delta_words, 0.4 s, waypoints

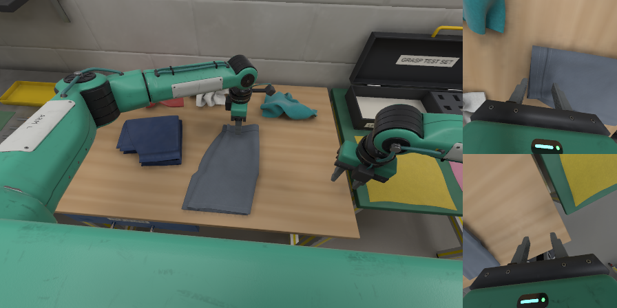R 299 520 252, -1 100 -1, 91 1 -42, 44. L 25 589 501, -1 100 -5, -9 -5 -99, 52. Base. Head 5 57. Camera 1433, 0 84 54, 100 0 0

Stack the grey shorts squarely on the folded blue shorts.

R tipaway 0 L left 7 down 19 away 2 tipnear 3 B500500500
